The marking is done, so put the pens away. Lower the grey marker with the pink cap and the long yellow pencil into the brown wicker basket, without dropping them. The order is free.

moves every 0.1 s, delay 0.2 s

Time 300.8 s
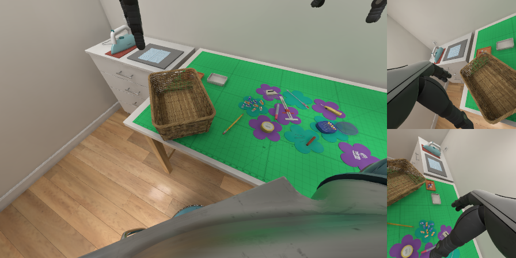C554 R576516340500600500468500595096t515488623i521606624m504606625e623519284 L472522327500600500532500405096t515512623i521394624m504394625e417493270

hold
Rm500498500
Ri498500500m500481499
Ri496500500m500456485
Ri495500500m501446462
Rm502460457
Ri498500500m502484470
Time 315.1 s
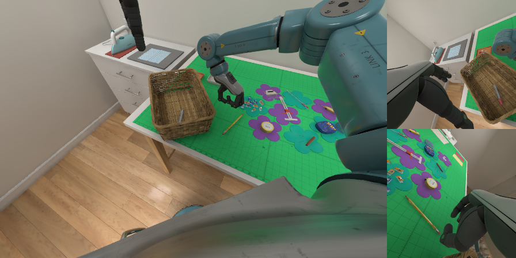C554 R535593347497600491579497439009t518530606i518564608m506543574e567522325 L472523328500600500532500405096t515512623i521394624m504394625e417494270

R517547498499503499500
R508538499
R503526500
R500513500
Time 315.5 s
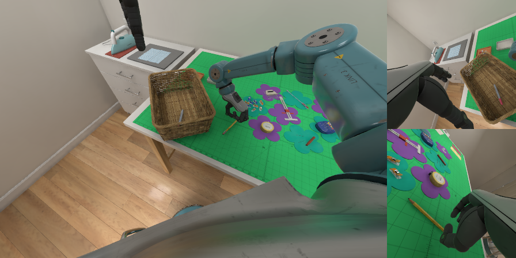C554 R547616345500599488572491431009t518530606i518564608m506543574e571534325 L472523328500600500532500405096t515512623i521394624m504394625e417494270

hold
hold
hold
hold
R500500500
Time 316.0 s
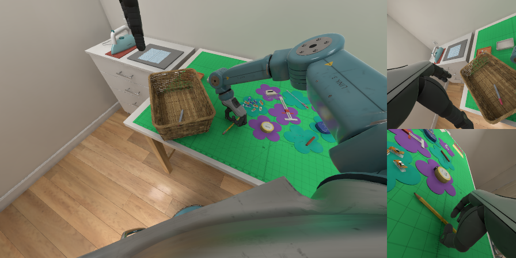C554 R547621345500599488572492431009t518530606i518564608m506543574e570538326 L472523328500600500532500405096t515512623i521394624m504394625e417494270

R500502500
R500504500
R500505500
R500505500
R500505500
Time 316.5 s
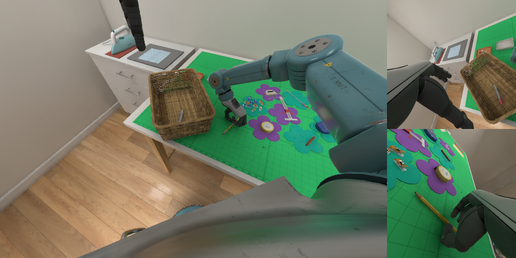C554 R547622345500599488572492431009t518530606i518564608m506543574e570539326 L472523328500600500532500405096t515512623i521394624m504394625e417494270

R500505500
R500505500
R500505500
R500506500
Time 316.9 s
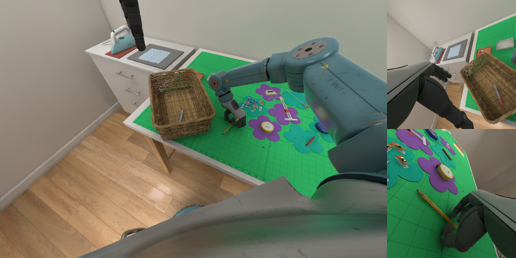C554 R547624345500599488572492431009t518530606i518564608m506543574e569540326 L472523328500600500532500405096t515512623i521394624m504394625e417494270

R500500500
R501499499t500499502
hold
hold
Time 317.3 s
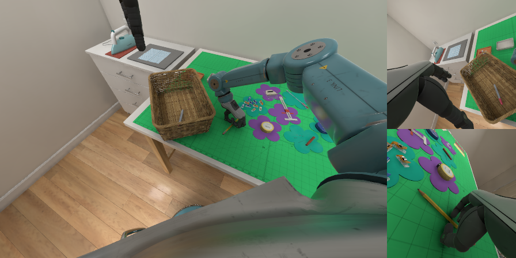C554 R547624346500599488572492431009t518530606i518564608m506543574e569541326 L472523328500600500532500405096t515512623i521394624m504394625e417494270

hold
hold
Rt499504500i500496500
Rt500505500i501495500
Ri500495500
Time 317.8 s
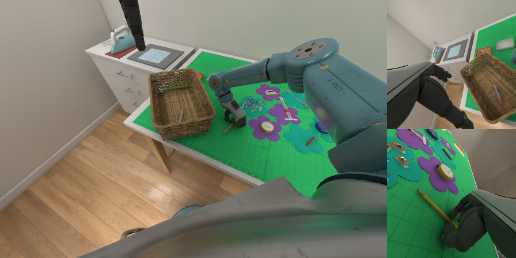C554 R547624345500599488572492431009t518530607i518564608m506543574e569540326 L472523328500600500532500405096t515512623i521394624m504394625e417494270

Ri500495500
Rt500501500i500495500
Rt500501500i501495500
Rt500502500i501495500
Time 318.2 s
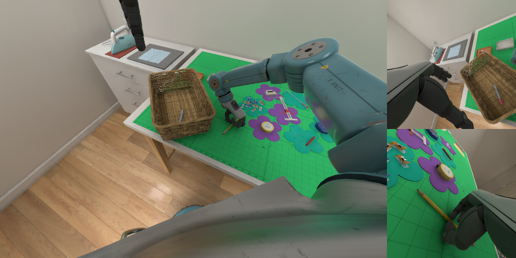C554 R547624345500599488572492431001t518535606i518558608m507543574e569540326 L472523328500600500532500405096t515512623i521394624m504394625e417494270

Rt500503500i501495499
R500501500t500499499i500499499
Rt500502498i500498498m500500499
Ri500497498m500500497
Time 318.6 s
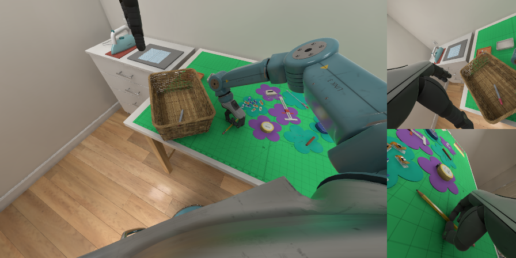C554 R547624345500599488572492431000t518536607i519553608m507543574e569540326 L472523328500600500532500405096t515512623i521394624m504394625e417494270

Rt501503499
Rm500500497
Rm500500497
Rm500500497
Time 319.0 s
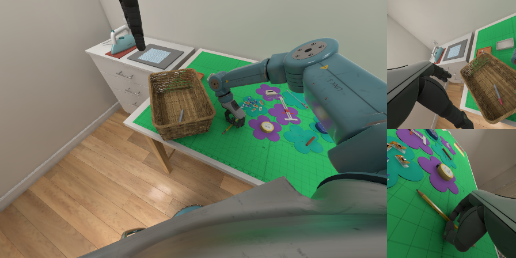C554 R547624345500599488572492431000t518536606i519553608m507543571e569541326 L472523328500600500532500405096t515512623i521394624m504394625e417494270

R499498500m500500497
R499492500
R499483500500499500500t500503499m500500497
R498472501500498500500
